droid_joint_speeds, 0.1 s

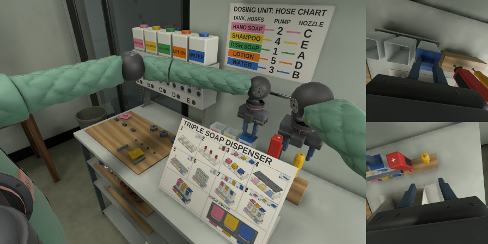R joints 91 65 -87 114 -103 80 -131, 766 -371 259, 33 1 -94, 1 -100 -1, 57. L joints 91 6 -97 69 94 -84 62, 887 -163 164, -1 0 -100, 0 -100 0, 29. Torso joints 613. Base. Camera 163 -458 669, 62 58 -52, 68 -73 0

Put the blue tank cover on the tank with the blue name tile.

[0.00, 0.00, 0.00, 0.00, 0.00, 0.00, 0.00, 0.48, 0.00, 0.00, 0.00, 0.00, 0.00, 0.00, 0.00, 0.82, 0.000, 0.000, 0.000, 0.00]
